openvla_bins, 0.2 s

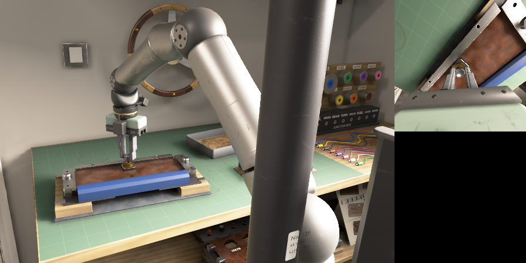R -208 69 988, -2 94 33, 93 14 -34, 23. Base. Camera 1333, 2 -95 -32

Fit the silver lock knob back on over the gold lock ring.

128 132 129 128 128 128 0 128 128 128
